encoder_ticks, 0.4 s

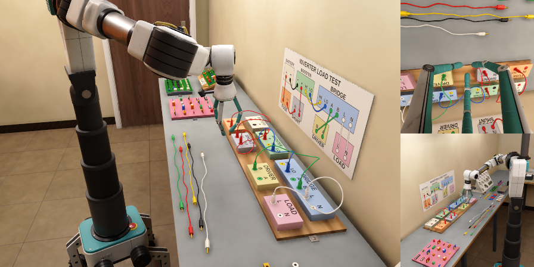R joints 60 74 -85 126 66 -69 17, 448 -318 164, 10 8 -99, 77 62 13, 26, tips 0 -20 199, 17 10 199, -17 10 200. Torso joints 526. Base. Camera -107 -1194 703, 40 79 -47, 89 -46 -2
2729,2886,1083,3487,2803,1261,2240,26,0,-20,199,17,10,199,-17,10,200,526,0,0,2048

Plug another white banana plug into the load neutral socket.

2584,2874,1061,3468,2727,1461,2542,26,0,-20,200,17,9,200,-17,10,200,526,0,0,2048
